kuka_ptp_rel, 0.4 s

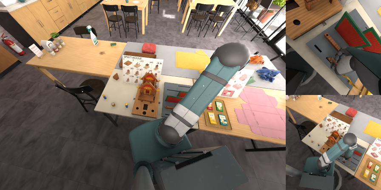R joints 58 37 140 0 -36, 191 -227 68, -53 20 -82, 75 -33 -57, 2, tips 20 59 115, 22 75 98, 5 77 105. Torso joints 726. Base. Head -17 58. Camera 6 153 864, 51 -15 -85, -29 -96 0

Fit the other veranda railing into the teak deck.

PTP_REL {A1 -1.84, A2 -0.89, A3 0.38, A4 0.11, A5 5.35}
GRIP(0.0)
SET_thumb({thumb_x 0.1, thumb_y 6.4, thumb_z -3.2})
